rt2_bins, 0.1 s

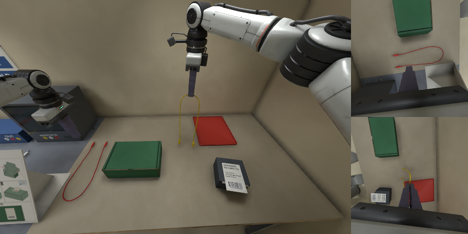R 605 -170 332, 5 -1 -100, 92 -38 5, 3. L 599 365 174, 0 0 -100, -99 15 0, 0. Base. Camera 155 -16 573, 77 -14 -62, -18 -98 0

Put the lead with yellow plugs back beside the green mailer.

0 127 129 125 128 128 128 247 128 128 128 128 128 128 255 128 128 128
